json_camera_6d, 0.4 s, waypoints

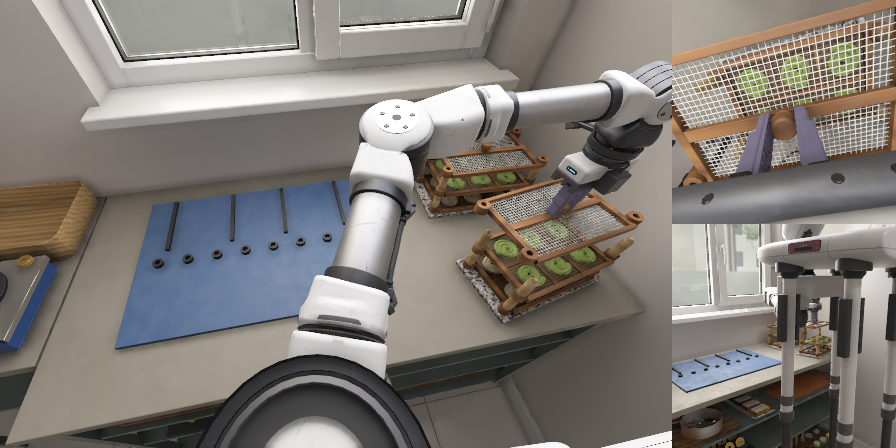R 432 -32 575, 0 64 77, 94 -26 21, 22. Base. Head -10 50. Camera 1401, 0 -64 -77
{"arm": {"position": [0.432, -0.032, 0.575], "rotation": [-0.335, -0.722, 0.605, 0.942, -0.258, 0.214], "gripper": 0.022}, "base": [0.000, 0.000, 0.000], "head": [-0.176, 0.878]}

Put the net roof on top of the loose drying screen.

{"arm": {"position": [0.462, -0.013, 0.580], "rotation": [-0.345, -0.723, 0.599, 0.939, -0.268, 0.217], "gripper": 0.013}, "base": [0.000, 0.000, 0.000], "head": [-0.175, 0.878]}
